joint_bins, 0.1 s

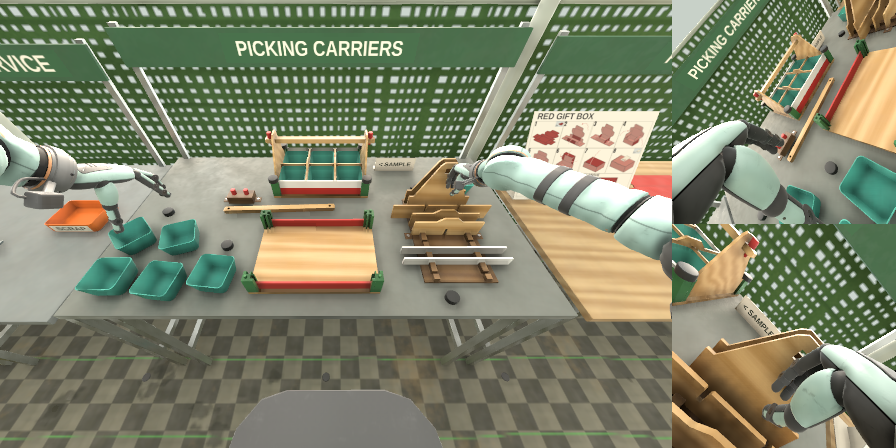R joints 69 65 -69 76 71 -45 54, 665 -343 133, 16 1 -99, 99 0 16, 15, tips 13 25 105, 18 53 106, 3 53 105. L joints 54 109 -44 120 115 -56 28, 442 360 273, -1 0 -100, -94 34 1, 81, tips 13 10 103, 18 -89 104, 3 -90 105. Torso joints 254. Base. Head 0 42. Camera 135 0 578, 66 0 -75, 0 -100 0

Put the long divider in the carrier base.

123 124 128 124 121 133 129 48 128 128 128 128 128 128 128 128 128 128 128 128 128 128 128 128 255 128 128 128 128 128 128 128 128 128 128 128 128 128 128 128
